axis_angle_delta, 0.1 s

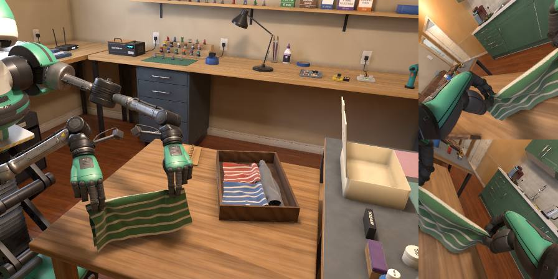R 595 -96 887, 15 -13 -98, 74 -64 20, 0, tips 16 42 122, 23 56 125, 5 55 124, -10 43 56, -22 41 51. L 744 51 891, 13 -16 -98, -67 72 -20, 0, tips 15 -40 123, 23 -55 125, 6 -55 124, -10 -43 56, -22 -42 51. Base. Camera 1146 -629 1425, -36 83 -42, 91 42 4

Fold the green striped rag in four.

right position: -0.3 -0.1 0.0; rotation: -0.15 -0.12 -0.98 2.5; thumb: 0.0 1.0 -0.4; index: -0.1 -0.6 -0.2; middle: 0.0 -0.5 -0.2; ring: 0.0 0.0 0.0; little: 0.0 0.0 0.0
left position: 0.5 -0.5 0.0; rotation: -0.02 -0.32 -0.95 2.1; gripper: 0.0; thumb: 0.1 -1.1 -0.4; index: -0.1 0.5 -0.2; middle: 0.0 0.6 -0.3; ring: 0.0 0.0 0.0; little: 0.0 0.0 0.0
base: 0.0 0.0 0.0
